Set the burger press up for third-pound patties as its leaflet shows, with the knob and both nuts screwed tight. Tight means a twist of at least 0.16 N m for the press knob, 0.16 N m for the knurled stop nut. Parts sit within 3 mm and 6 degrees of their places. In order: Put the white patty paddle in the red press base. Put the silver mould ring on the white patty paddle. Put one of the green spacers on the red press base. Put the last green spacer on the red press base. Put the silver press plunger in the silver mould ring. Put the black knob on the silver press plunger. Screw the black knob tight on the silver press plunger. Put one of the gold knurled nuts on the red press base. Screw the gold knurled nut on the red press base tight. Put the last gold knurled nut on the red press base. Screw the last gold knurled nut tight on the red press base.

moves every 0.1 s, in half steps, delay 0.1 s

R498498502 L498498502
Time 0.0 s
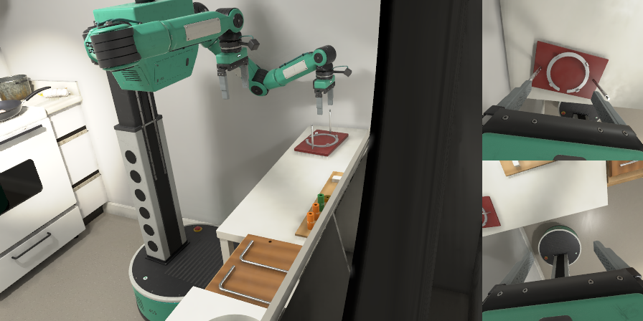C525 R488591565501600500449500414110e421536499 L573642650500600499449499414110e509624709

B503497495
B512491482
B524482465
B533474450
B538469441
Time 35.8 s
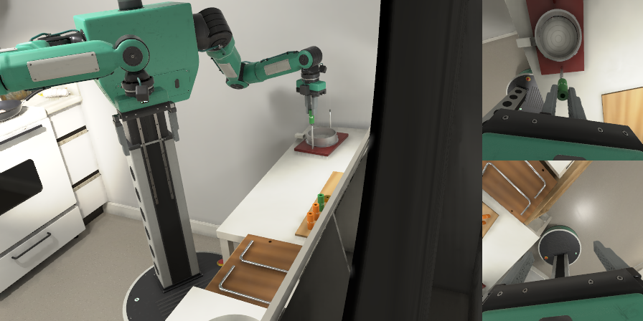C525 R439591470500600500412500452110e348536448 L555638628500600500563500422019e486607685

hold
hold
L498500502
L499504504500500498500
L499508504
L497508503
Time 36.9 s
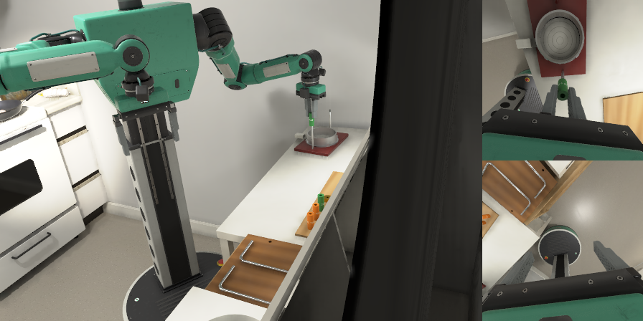C525 R439591470500600500412500452110e348536448 L555642629501600500565500424019e484608685

L498508500
L498506500
hold
hold
L498514502
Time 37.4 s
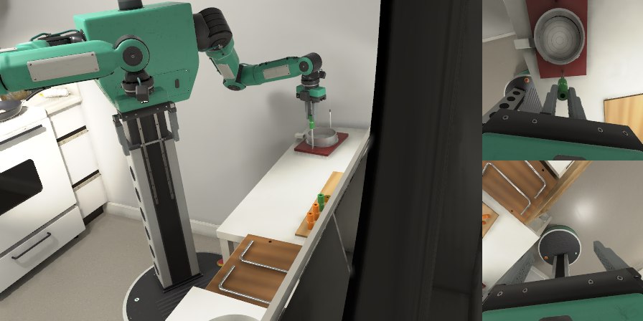C525 R439591470500600500412500452110e348536448 L555644629501600501565500424019e483609685

L498534502e494502501
L498550502
L498558502
L496560501
L496558501
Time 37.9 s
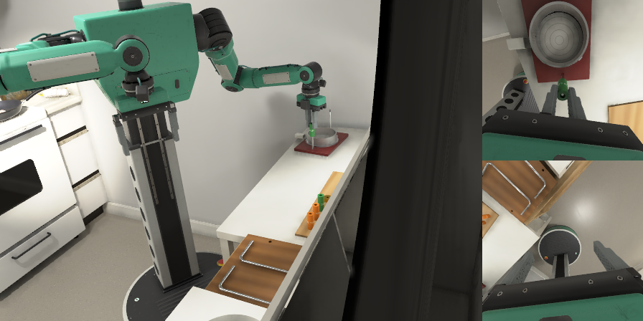C525 R439591471500600500412500452110e348536448 L555655629500600501565500424019e481610684

L496548501
L496534501
L496522501
L496516501
hold
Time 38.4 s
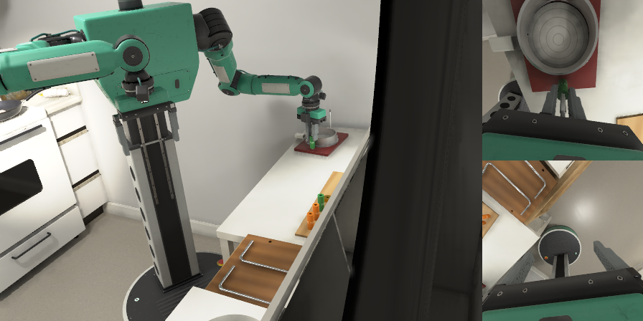C525 R439591470500600500412500452110e348536448 L555666629501600500565500424019e478613682

hold
hold
L498498502500500500500
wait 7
L498498502500500500517
hold
hold
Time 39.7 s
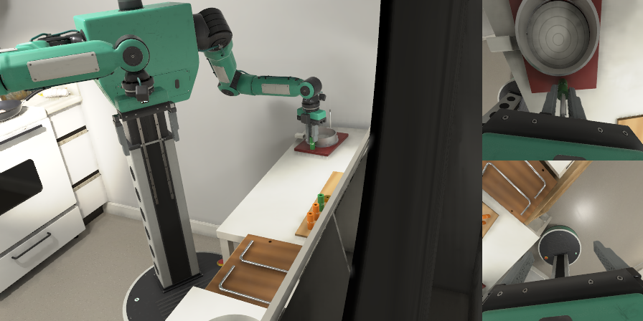C525 R439591470500600500412500452110e348536448 L555667629501600500565499424019e478613682

hold
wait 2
L498478500
L497452497500502500500
L493418494500510502500
L486396487500520502500
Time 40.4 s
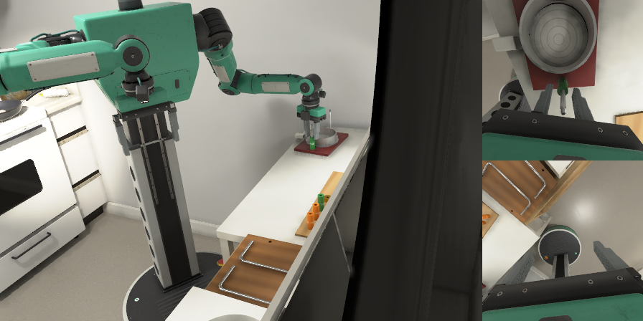C525 R439591470500600500412500452110e348536448 L555662629501600500564500423036e479612683

L479400467500540500500
L473420447502562500504
L473450425502574502500
L477478405499576504500e595470496
L484498392500576502500
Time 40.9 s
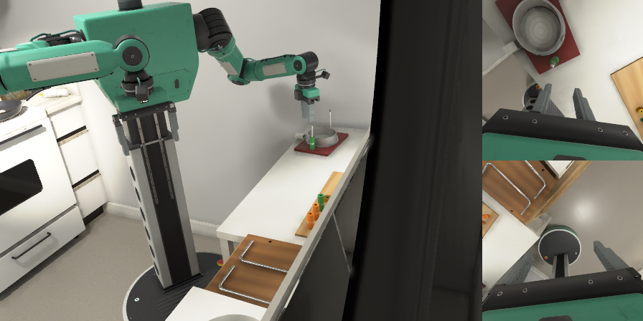C525 R439591471501600500412500452110e348536448 L550640617501600501526501403040e491603687

L488510385498578502500
L489516379498578502500
L490520377498576502500
L491524379498572502500
L494524386498568502500
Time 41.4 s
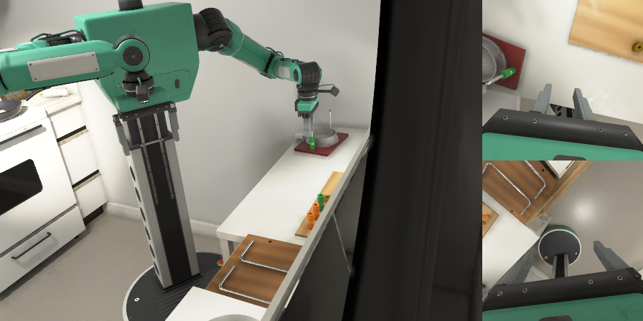C525 R439591471500600499412500452110e348536448 L547643586500600501455501411040e524597675

L496522397498562500500e608460409
L497518409498554500500e582474411
L496518415498550502500e545518416
L495522407498556502500e520558406
L494526394498562502500
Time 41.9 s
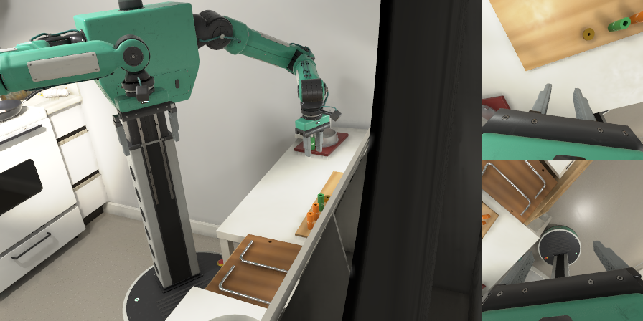C525 R439591470500600500412500452110e348536448 L546649559500600501414501448040e548592652

L494528386498566500500
L495528382498568500500
L496524397498562500500
L494520413498552500500
L495514440498536500500
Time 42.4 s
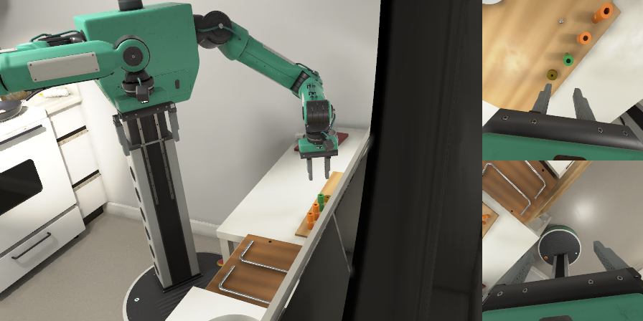C525 R439591470500600500412500452110e348536448 L545657529500600500400500506040e549608622

L496508462498522500500
L498504481498512500500
hold
hold
L499510504500498500500
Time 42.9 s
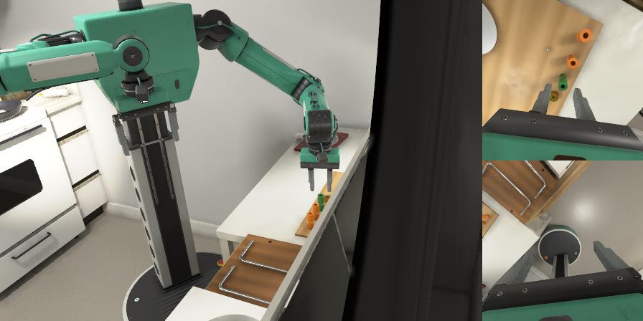C525 R439591470501600500412500452110e348536448 L544660519500600500404500527040e549610612

L497524503
L495532503
L498532502
L500524502
L497514503
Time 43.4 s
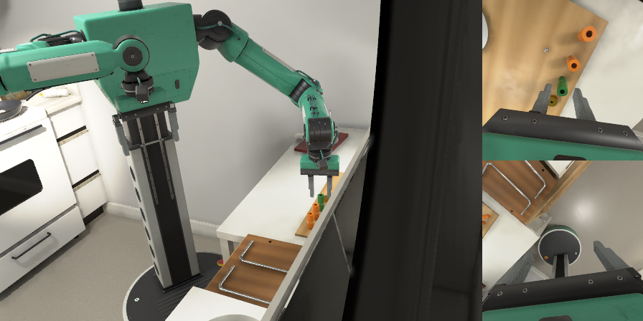C525 R439591470501600500412500452110e348536448 L544666519500600500403500526040e547612613

L498506502
hold
hold
L498498502500500500460
hold
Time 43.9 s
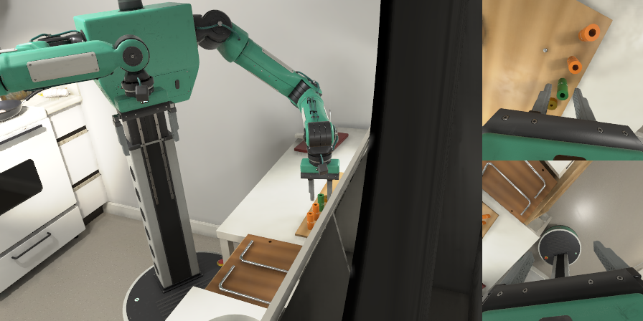C525 R439591470500600500412500452110e348536448 L544668519500600500403500526040e547613613

hold
hold
L498494502
L500482502
L500466502
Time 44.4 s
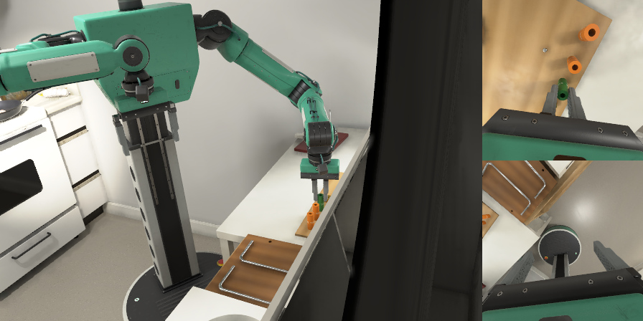C525 R439591470500600500412500452110e348536448 L544668519500600500403500526019e547613613

L498456502
L498454500
L498464500
L500476500
L500486502
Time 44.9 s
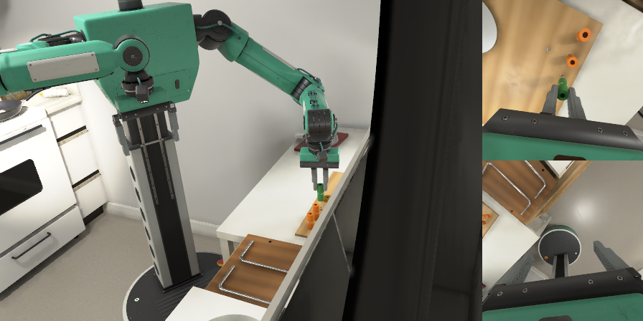C525 R439591470500600500412500452110e348536448 L544658519500600500403500526019e549610613

L498494502
hold
hold
L501480515500492500500
L505462532500482500500
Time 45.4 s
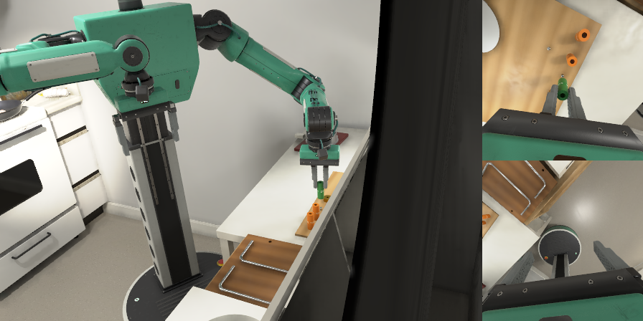C525 R439591470500600500412500452110e348536448 L544657519500600500403500525019e549609613

L514456567500464500500
L524458597500444500500
L526464616500434500500
L528468618500434500500e500440613
L525474604502442500500e499436598
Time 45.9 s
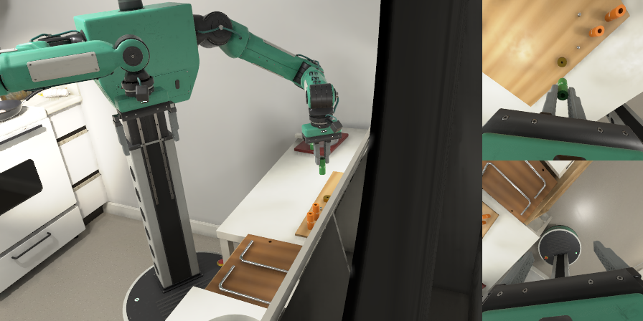C525 R439591471501600500412500452110e348536448 L550646542500600499402500480019e552600633

L520480586502450500500e507420579
L517484575502454498500e510410568
L516484569500460500500e506406557
L512486560500466500500e500424549
L509488555500470500500
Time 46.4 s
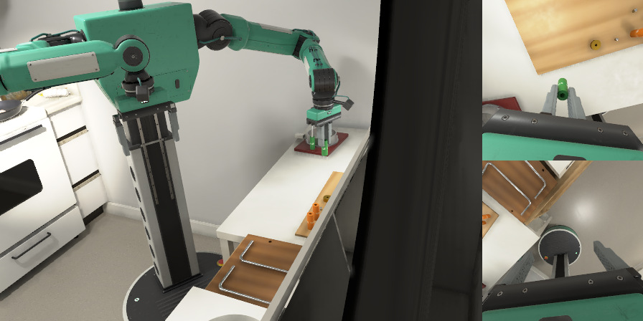C525 R439591470500600500412500452110e348536448 L556642564500600499420500440019e553577655

L509490553502470500500
L511488562502464500500
L520482588500450498500
L527480614500436498500
L528480627502428498500
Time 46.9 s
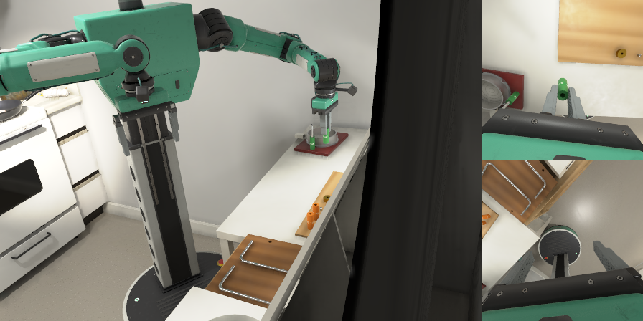C525 R439591470500600500412500452110e348536448 L561638583500600499449499414019e539582671

L528480627502426498500
L528484625502426498500
L529488623502426500500e417522533
L529490623502426500500
L528494625502424498500
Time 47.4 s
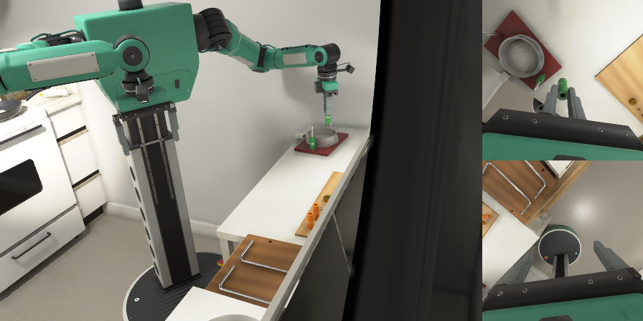C525 R439591470501600500412500452110e348536448 L569634617500600499516499401019e511593686

L526500624502422498500
L525504622502422500500
L526510618502424500500
L524514607500428498500e474516498
L519516590500440498500
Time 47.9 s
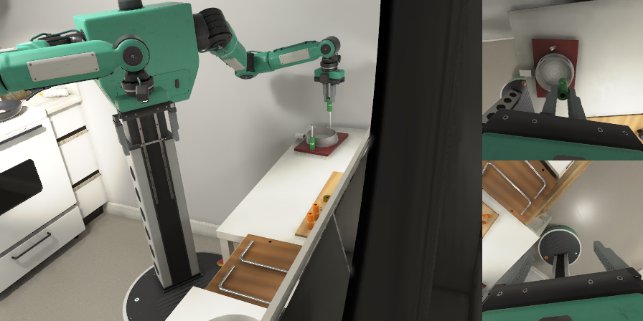C525 R439591471500600500412500452110e348536448 L577635650500600500577500437019e495598689

L513514572502452500500
L508508547502468500500
L505506526500480500500
L502502511
hold
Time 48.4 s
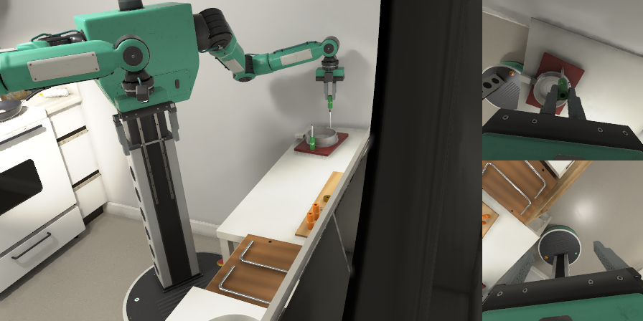C525 R439591471500600500412500452110e348537448 L580638665500600500594500467019e492601688

hold
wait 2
L496500499
L496504501
L496506501
L498508502
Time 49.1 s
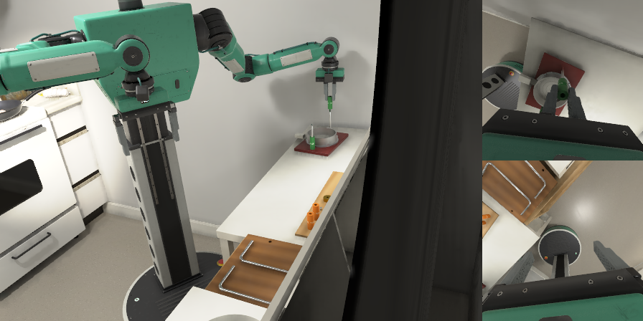C525 R439591471500600500412500452110e348537448 L580639665499600500594501466019e492601688

L498508502
L498508502
L498510500500500498500
L498510500
L496508499
